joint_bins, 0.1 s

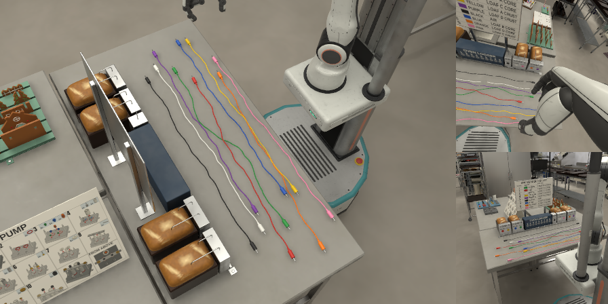R joints 50 0 95 -4 87 -55, 435 -290 351, -18 30 -94, 91 -30 -27, 56, tips 22 13 177, 22 118 178, 9 62 106, -14 57 94, -30 55 85. Torso joints 496. Base. Camera 1070 840 1583, -29 -42 -86, -86 51 4

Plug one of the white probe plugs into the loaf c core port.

126 132 125 122 131 143 77 128 130 126 128 124 121 128 128 128 128 128 128 128 128 128 128 128 128 128
